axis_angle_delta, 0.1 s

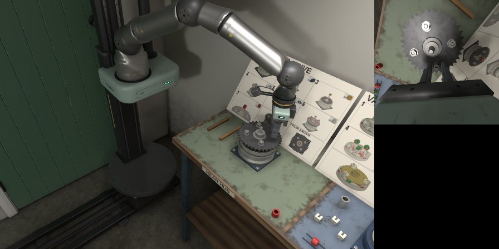R 692 173 912, 1 0 -100, -60 80 -1, 23. Base. Camera 1063 -514 1559, -59 48 -65, 62 78 1

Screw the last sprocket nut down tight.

position: 0.0 0.0 0.0; rotation: 0.00 0.00 1.00 23.2
